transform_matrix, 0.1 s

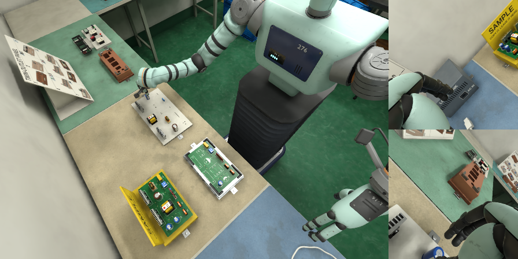R 492 -442 62, 1 -4 -100, 1 -100 4, 25, tips 12 21 104, 18 58 106, 3 58 105. L 441 347 346, 0 0 -100, -100 0 0, 81, tips 13 10 103, 18 -89 104, 3 -90 105. Base. Camera 645 225 767, -26 -41 -87, -78 62 -7
right matrix: 1.000 0.006 0.005 0.492 0.006 -0.999 -0.045 -0.442 0.005 0.045 -0.999 0.062; gripper: 0.025; thumb: 0.012 0.021 0.104; index: 0.018 0.058 0.106; middle: 0.003 0.058 0.105
left matrix: 0.001 -1.000 -0.002 0.441 -1.000 -0.001 0.000 0.347 0.000 0.002 -1.000 0.346; gripper: 0.081; thumb: 0.013 0.010 0.103; index: 0.018 -0.089 0.104; middle: 0.003 -0.090 0.105
base: 0.000 0.000 0.000

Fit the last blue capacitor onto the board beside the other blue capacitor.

right matrix: 1.000 0.006 0.005 0.492 0.007 -0.999 -0.044 -0.442 0.005 0.044 -0.999 0.058; thumb: 0.013 0.021 0.104
left matrix: 0.001 -1.000 -0.002 0.442 -1.000 -0.001 0.000 0.347 0.000 0.002 -1.000 0.346
